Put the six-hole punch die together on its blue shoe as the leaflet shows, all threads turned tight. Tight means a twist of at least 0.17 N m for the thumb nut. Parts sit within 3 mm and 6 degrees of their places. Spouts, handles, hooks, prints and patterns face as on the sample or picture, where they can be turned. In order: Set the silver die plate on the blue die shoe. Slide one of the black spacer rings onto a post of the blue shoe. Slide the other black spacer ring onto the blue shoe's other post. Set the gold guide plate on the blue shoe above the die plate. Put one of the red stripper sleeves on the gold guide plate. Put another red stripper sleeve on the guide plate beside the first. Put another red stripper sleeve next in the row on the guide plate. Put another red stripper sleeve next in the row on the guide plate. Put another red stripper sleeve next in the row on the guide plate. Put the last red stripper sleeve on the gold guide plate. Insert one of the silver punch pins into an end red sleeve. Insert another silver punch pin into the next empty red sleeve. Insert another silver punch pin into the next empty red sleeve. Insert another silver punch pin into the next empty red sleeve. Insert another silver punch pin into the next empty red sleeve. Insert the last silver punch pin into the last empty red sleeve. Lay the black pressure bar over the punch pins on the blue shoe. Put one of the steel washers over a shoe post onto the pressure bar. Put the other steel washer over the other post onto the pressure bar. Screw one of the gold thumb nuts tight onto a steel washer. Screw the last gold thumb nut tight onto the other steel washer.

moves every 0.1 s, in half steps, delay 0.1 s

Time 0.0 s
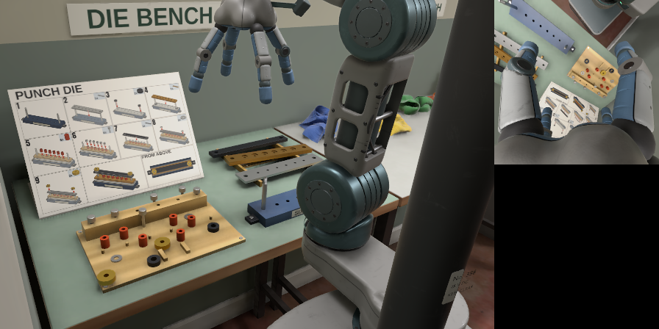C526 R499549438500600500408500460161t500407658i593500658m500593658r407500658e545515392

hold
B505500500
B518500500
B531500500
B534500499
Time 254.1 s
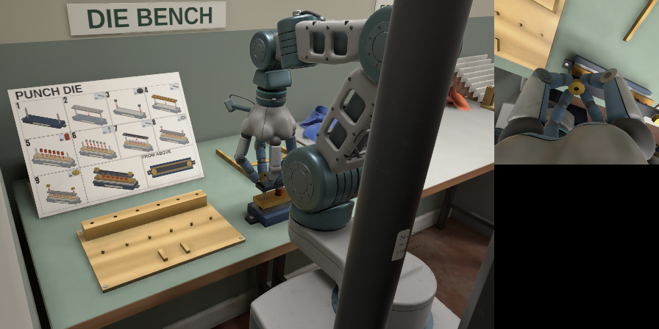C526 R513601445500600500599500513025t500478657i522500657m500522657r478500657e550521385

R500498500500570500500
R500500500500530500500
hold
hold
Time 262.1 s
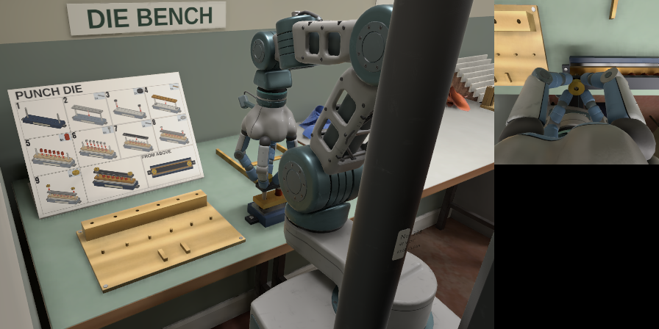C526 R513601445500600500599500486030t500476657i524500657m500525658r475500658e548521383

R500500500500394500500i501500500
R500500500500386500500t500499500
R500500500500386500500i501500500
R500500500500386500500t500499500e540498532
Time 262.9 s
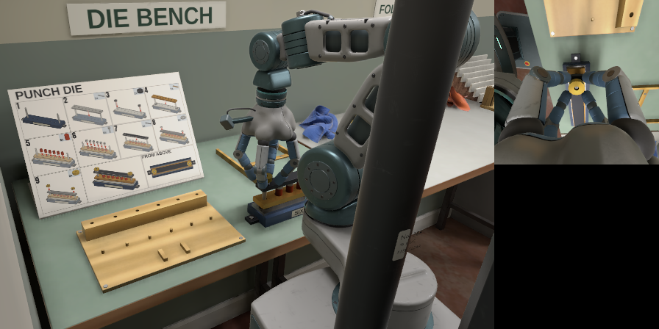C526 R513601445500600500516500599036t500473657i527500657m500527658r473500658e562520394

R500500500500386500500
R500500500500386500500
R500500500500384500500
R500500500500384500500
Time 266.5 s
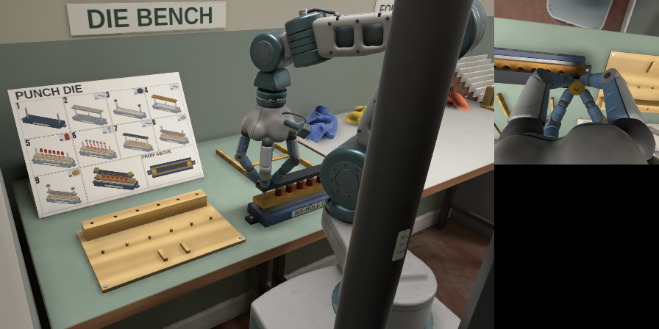C526 R513601445500600500402500521023t500479656i521500657m500521657r479500658e569518403

R499498502500614500500
R499500502500614500500e487504484
R500500500500616500500
R499498502499616502500
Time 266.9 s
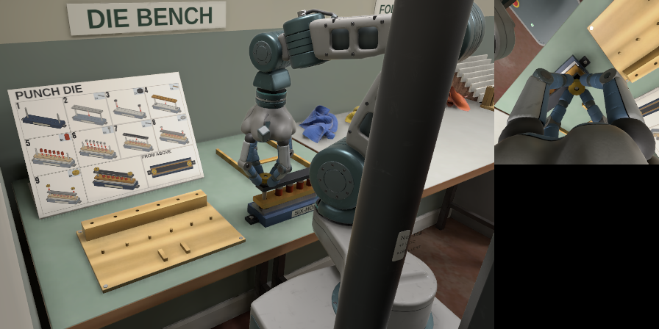C526 R513601445500600500450500586023t500479656i521500657m500521657r479500658e566519399

R499500502499616502500
R500500500500614500500
R500500500500614500500
R499500502500616500500
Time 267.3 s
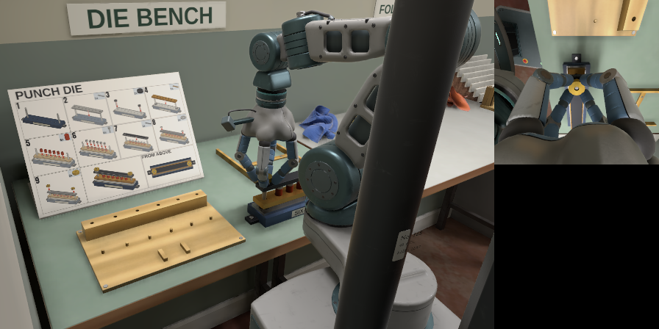C526 R513601445500600500530500595023t500479656i521500657m500521657r479500658e562520394

R501498503500616500500
R501498503500614500500
R502500501500614500500e469502474
R500500500502612501500
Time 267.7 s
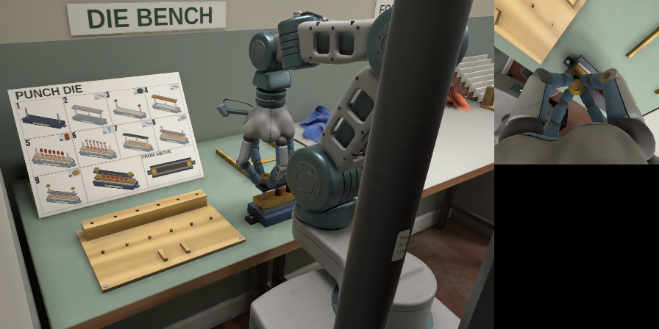C526 R513601445500600500591500542023t500479656i521500657m500521657r479500658e554521388

R502498501502594501500
R502498501500574500500
R501500503500558500500
R502500501500546500500
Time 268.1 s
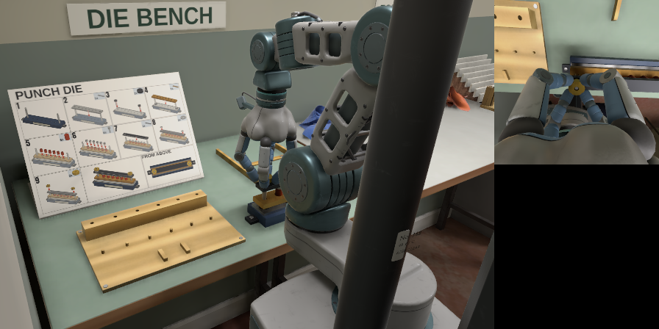C526 R513601445500600500598500479023t500479656i521500657m500521657r479500658e548521384

R500498500500528500500
hold
hold
hold
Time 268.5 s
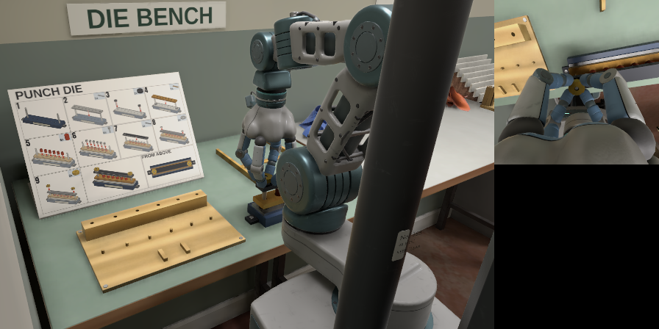C526 R513601445500600500593500462023t500479656i521500657m500521657r479500658e545521382

R502500501502494501500t500505498i491500496m500491496r510500495
R502498501502486501500t500499500i499500500m500499500r499500500
R502498501500478500500t500498500i502500500m500502500r498500500
R500500500500468500500t500496500i504500500m500504500r496500500
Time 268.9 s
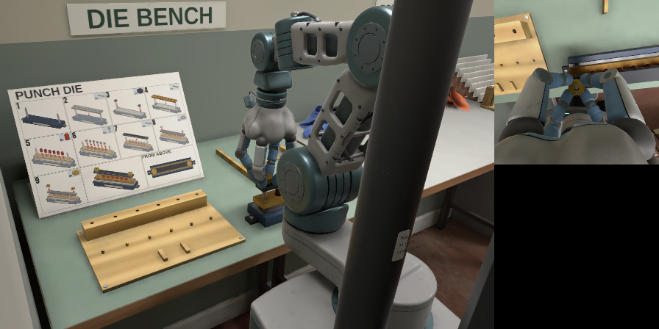C526 R513601445500600500595500469026t500477657i522500657m500522658r477500658e546521382

R500500500500452500500e522500515
R500500500500434500500t500499500
R502500501500412500500t500499500m500502500r498500500
R500500500500394500500i501500500m500502500
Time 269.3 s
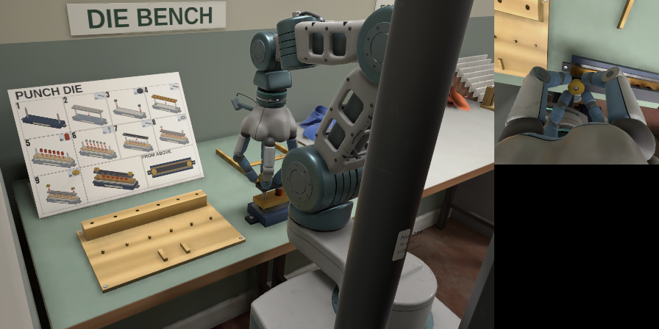C526 R513601445500600500600500508032t500474657i525500657m500525657r474500658e550521385

R500500500500386500500t500499501i501500500
R499500502500386500500
R500500500500386500500t500499500i501500500
R500500500500386500500
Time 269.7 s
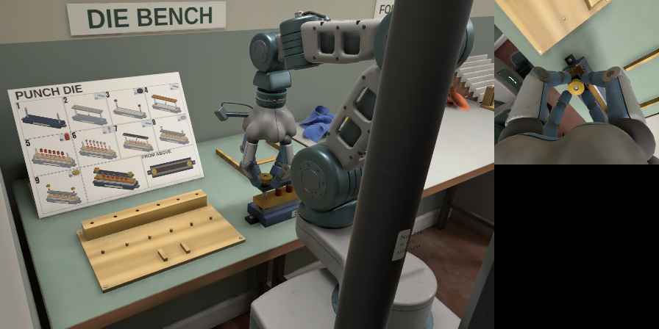C526 R513601445500600500563500578035t500473658i526500657m500527658r473500658e557521390

R500500500500384500500e533494533
R500500500500384500500
R502500501500386500500
R500500500500386500500
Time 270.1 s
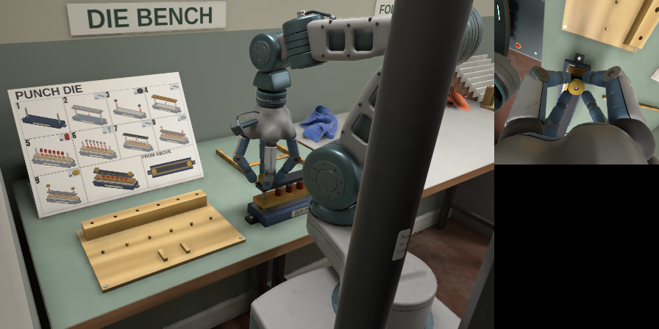C526 R513601445500600500484500599036t500473657i527500657m500527658r473500658e564520396

R500500500500386500500
R500500500500386500500
R500500500500384500500
R500500500500384500500
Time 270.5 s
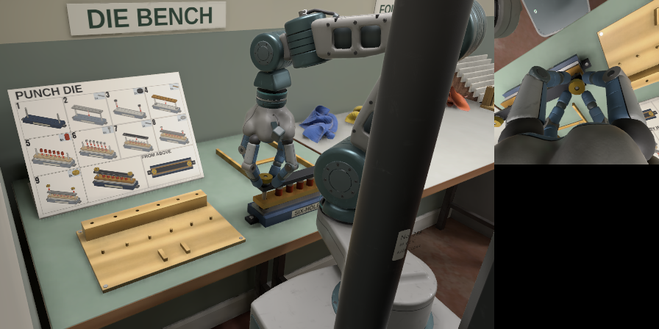C526 R513601445500600500416500555036t500473657i527500657m500527658r473500658e568519401

R500498500500386500500
R500498500500386500500
R500500500500384500500
R500500500500388500500
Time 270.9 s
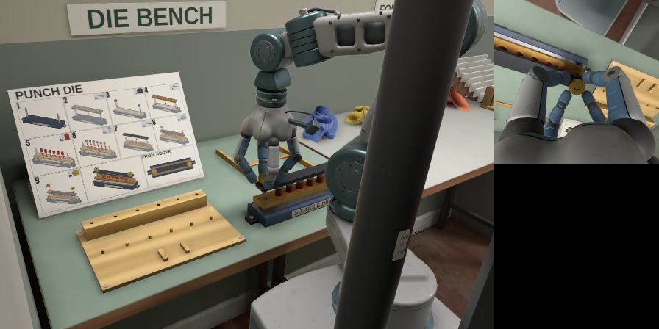C526 R513601445500600500403500475036t500473657i527500657m500527658r473500658e570518405

R500500500500410500500
R500500500502436501500
R500500500502464501500
hold
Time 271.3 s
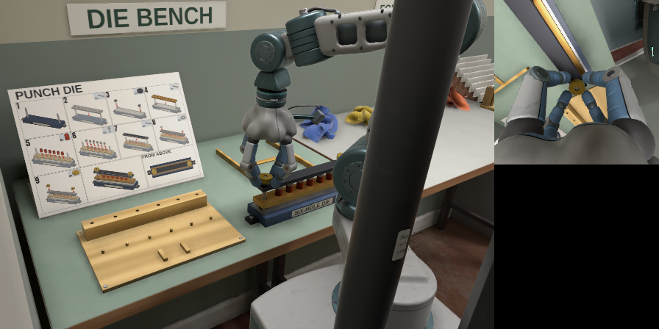C526 R513601445500600500434500425036t500473657i527500657m500527658r473500658e571517407

hold
hold
R500500500500506500500t500504500i496500500m500495500r506500499
R500500500500514500500
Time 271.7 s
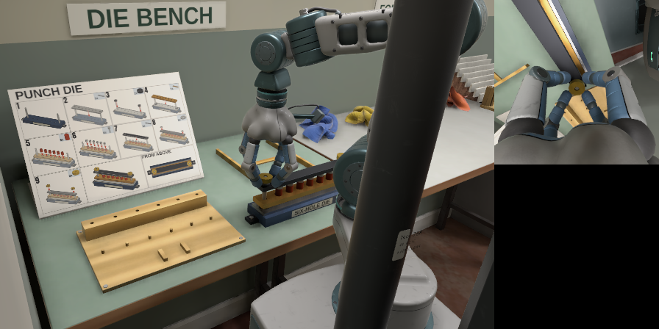C526 R513601445500600500435500424036t500473657i527500657m500527658r473500658e571517407

R500500500500522500500t500504500i496500500m500495500r506500500
R500500500500532500500t500504500i496500500m500499500r500500501
R500500500500546500500t500504500i495500500r499500499
R500500500500556500500t500501499i497500499m500496498r505500498
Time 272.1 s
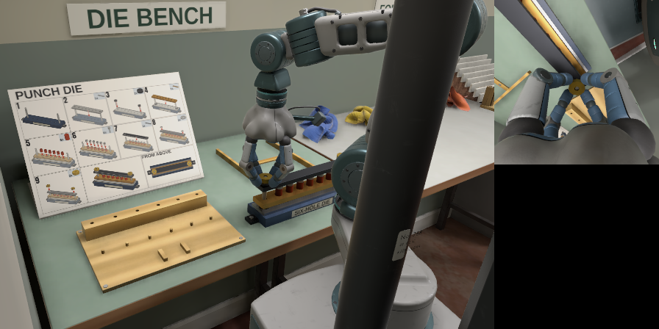C526 R513601445500600500422500437027t500478657i523500658m500524658r477500658e571517407

R500500500500560500500t500504497i491500495m500488495r512500495
R500500500498562499500t500509495i484500491m500481491r518500492
R500500500498562499500t500511495i482500491m500481491r518500491
R500500500500562500500t500510496
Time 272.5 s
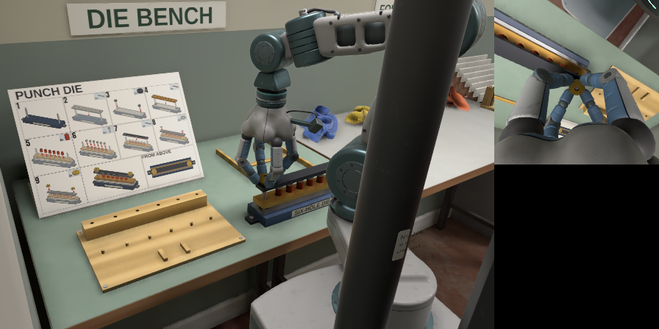C526 R513602445500600500403500477024t500479656i522500657m500522657r479500657e570517405

R500498500500562500500
R500498500500562500500
R500500500500562500500
R500498500500562500500
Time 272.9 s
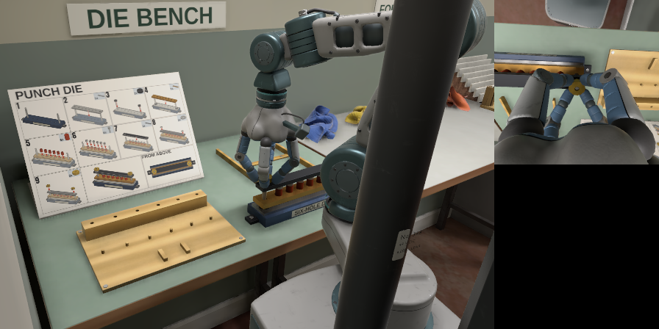C526 R513602445500600500402500521023t500479656i521500657m500521657r479500657e569518403

R500498500500562500500
R499500502500562500500
R499500502500562500500
R500498500500562500500
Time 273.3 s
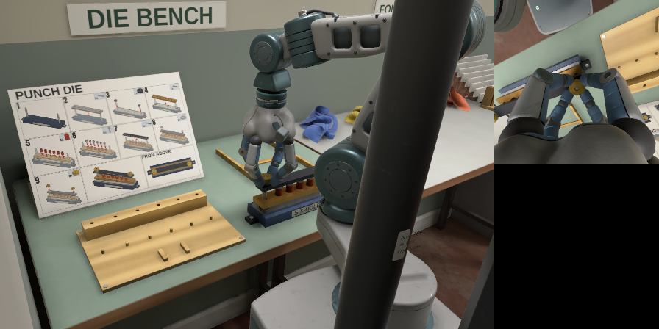C526 R513602445500600500422500562023t500479656i522500657m500521657r479500657e568519401

R500498500500562500500
R499500502500564500500
R499500502500564500500e492502493
R499498502500562500500
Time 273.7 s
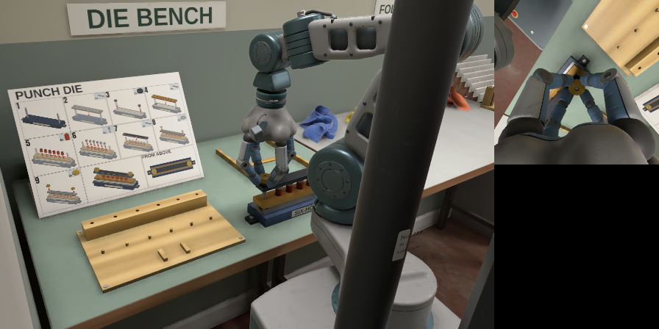C526 R513602445500600500457500590023t500479656i521500657m500521657r479500657e565519398

R499498502499562502500
R499500502499562502500
R499500502500562500500
R499498502500562500500
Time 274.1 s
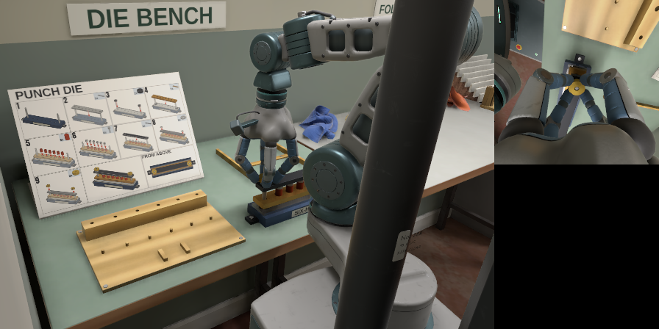C526 R513602445500600500501500600023t500479656i521500657m500521657r479500657e563520396

R499498502500562500500
R499500502500562500500
R499500502500562500500
R501498503502562501500m501482491
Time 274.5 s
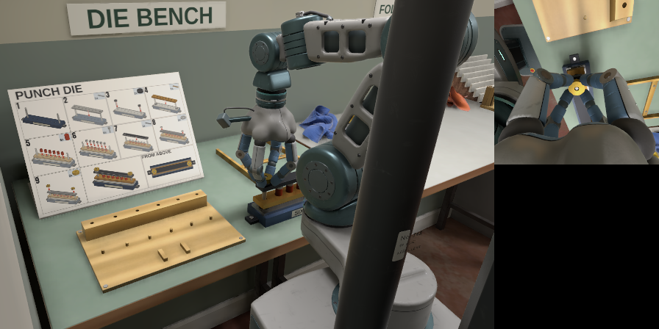C526 R513602445500600499545501589023t500479656i521500657m500521657r479500657e560521393

R501498503502562501500m501482491
R499500502500562500500m501483491
R499500502500562500500m502483491
R501498503500562500500m502482491e487500489
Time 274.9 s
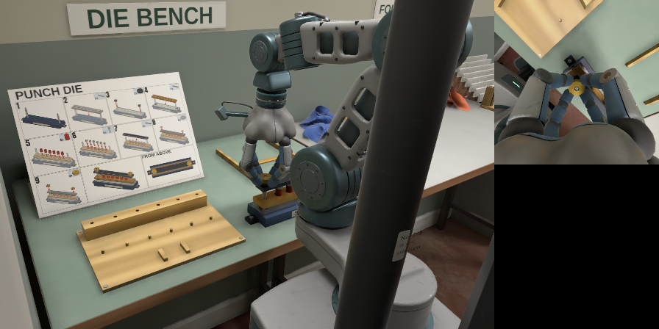C526 R513602445500600500579500561023t500479656i521500657m500521657r479500657e556521389

R501498503500562500500m502483491
R501500503500562500500m502483491
R502498501502562501500m502483491
R502498501502562501500m502483491
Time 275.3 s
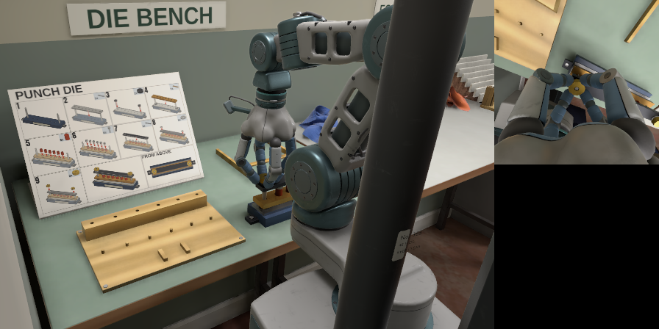C526 R513602445500600500598500520023t500479656i521500657m500521657r479500657e553521387

R501500503500562500500m502483491
R501500503500562500500m502483491
R502498501500556500500m502483492
R502498501500546500500m502483492
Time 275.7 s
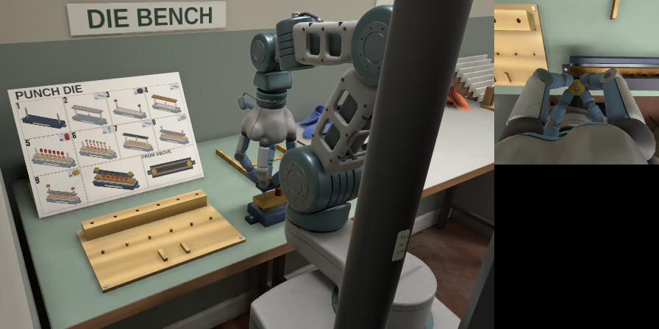C526 R512602445499600500597501475023t500479656i521500657m500521657r479500657e548521384

R502500501500528500500m502483491
Rm502483491
Rm502483491
Rm502483492
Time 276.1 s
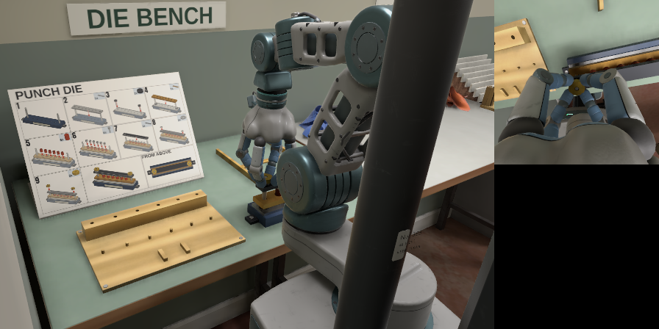C526 R512602445499600500591501459023t500479656i521500657m500521657r479500657e546521382

Rm502483492
R502498501501496498500t500505498i491500496m501491496r509500496
R502498501501490498500t500499500i499500500m500500499r499500500
R502500501500482500500t500498500i502500500m500502500r498500500
R502500501500474500500t500496500i504500500m500503500r497500500
R502500501500460500500e519500513
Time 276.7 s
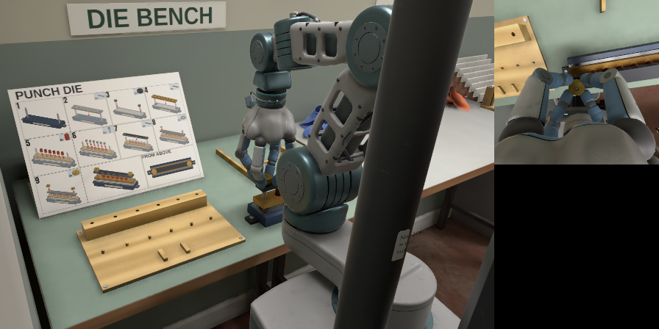C526 R513602445500600500594500465027t500477657i523500657m500523657r477500657e546521382

R500500500500442500500
R500500500500422500500t500500499
R500500500500402500500t500501500
R500500500500390500500t500500501m500501500r499500500
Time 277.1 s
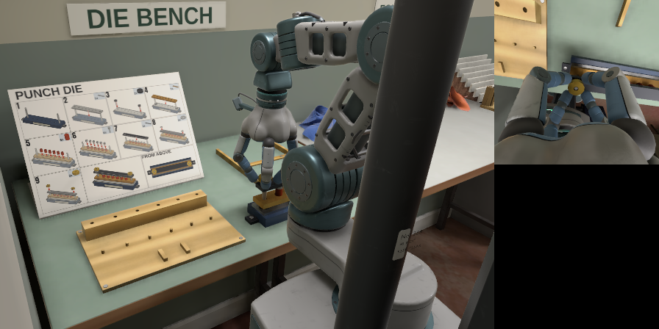C526 R513602445500600500600500504032t500475656i526500657m500525657r475500657e551521385

R502500501500386500500t500499501i501500500m500502500r498500500
R500498500500384500500t500498500e537496533
R500498500500384500500
R500500500500386500500t500499500i501500500
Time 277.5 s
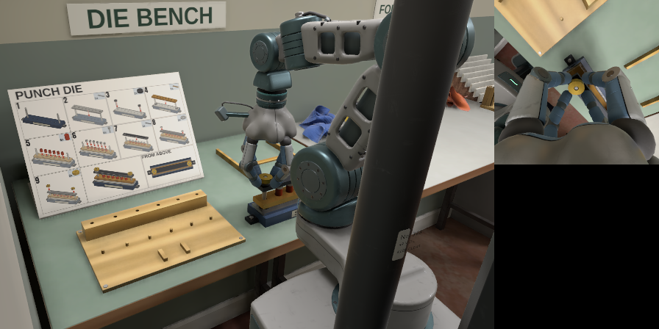C526 R513602445500600500565500576034t500474657i526500657m500527657r474500657e558521391

R500500500500386500500
R500500500500390500500
R500500500500398500500
R500500500500424500500
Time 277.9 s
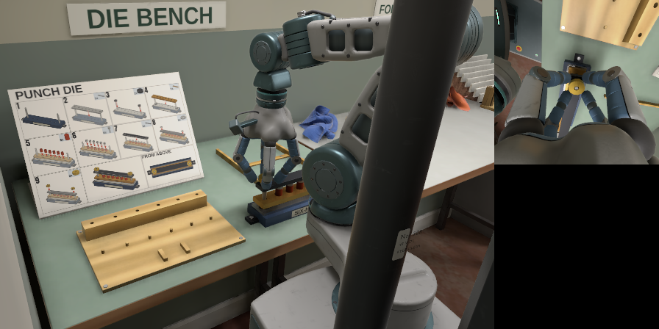C526 R513601445500600500489500599035t500473657i527500657m500527657r473500657e564520396

R500500500500462500500
hold
hold
R500500500500508500500t500504500i496500500m500495500r505500500
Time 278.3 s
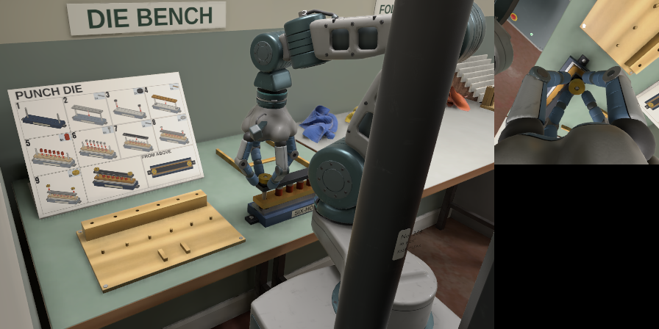C526 R513602445500600500455500589035t500473657i527500657m500527657r473500657e566519398

R500500500500514500500
R500500500500522500500t500504500i496500500m500495500r505500500
R500500500500532500500t500504500i495500500m500495500r505500500
R500500500500546500500t500504500m500499500r502500500
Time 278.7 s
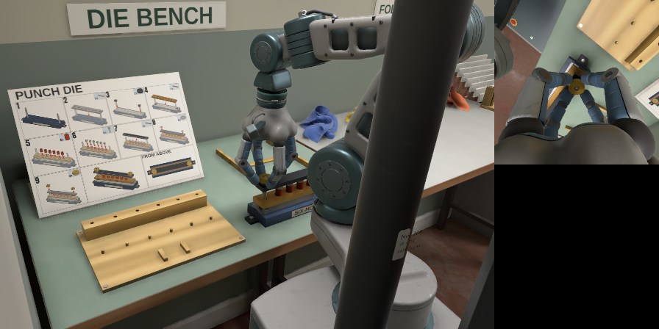C526 R513602445500600500464500593028t500477657i524500657m500523657r477500657e565519398

R500500500500556500500t500501499i497500498m500497498r503500498
R500500500500560500500t500506497i490500495m500489495r510500495
R500500500500562500500t500510495i484500492m500483492r517500492
R500500500500562500500t500511494i483500491m500482491r518500491
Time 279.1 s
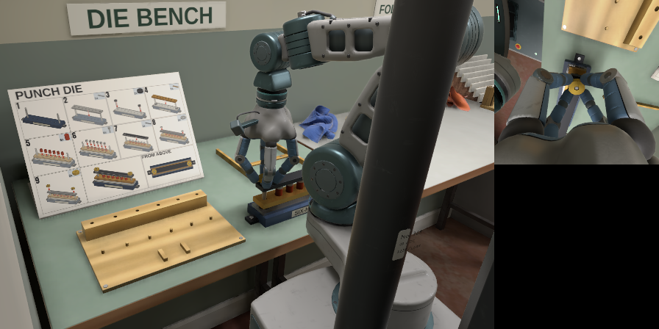C526 R513602445500600500501500600025t500478657i522500657m500522657r479500657e563520395

R500498500500562500500
R500498500500562500500t500510495e488502491
R500498500500562500500
R500498500500562500500i484500492
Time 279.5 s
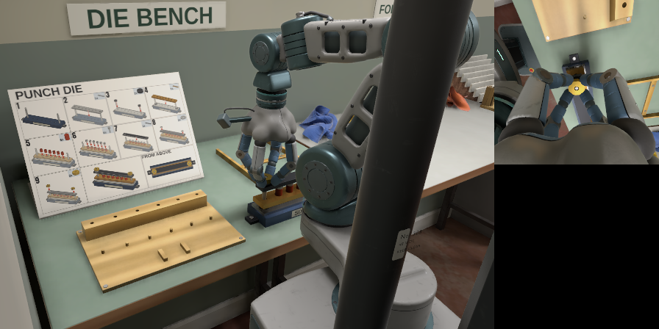C526 R513602445500600500545500590023t500479656i521500657m500521657r479500657e560521392

R500498500500562500500
R499498502500562500500
R499498502499562502500
R499498502499562502500
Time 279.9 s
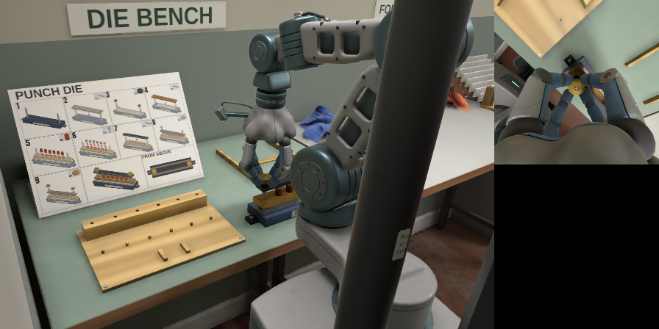C526 R513602445500600500579500561023t500479656i521500657m500521657r479500657e556521389

R499498502500562500500
R499498502500562500500
R499498502502562501500
R499498502502562501500
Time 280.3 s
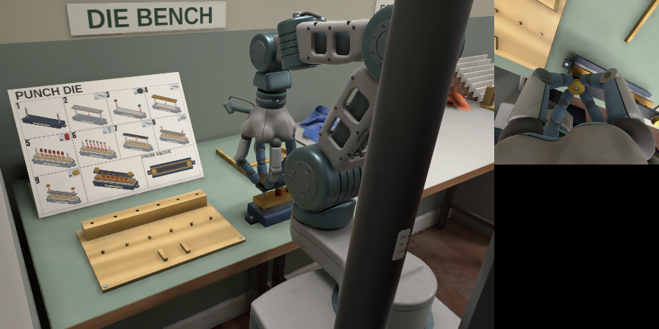C526 R513602445500600499598500520023t500479656i521500657m500521657r479500657e552521386

R499498502500562500500e484502490
R499498502500562500500
R499498502500560500500
R499498502500554500500
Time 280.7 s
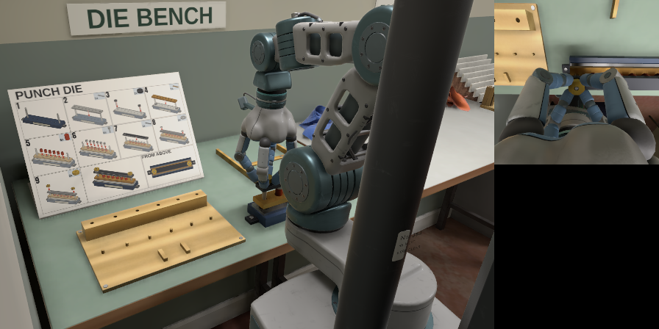C526 R513602445500600500597500475023t500479656i521500657m500521657r479500657e548521384

R501498503500542500500
R501498503502524501500
hold
hold
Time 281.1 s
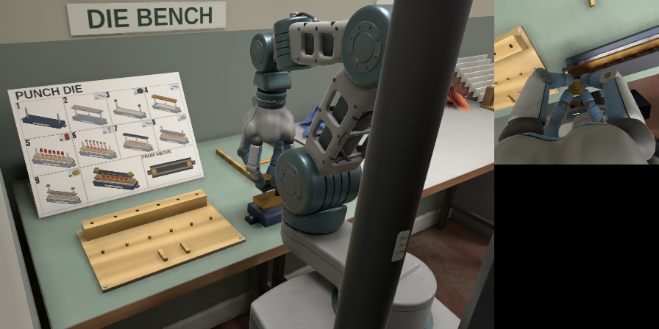C526 R513602445500600500585500447023t500479656i521500657m500521657r479500657e545521382

R500500500500500500500
hold
hold
hold
R501498503500494500500t500508497i486500494m499485493r515500493
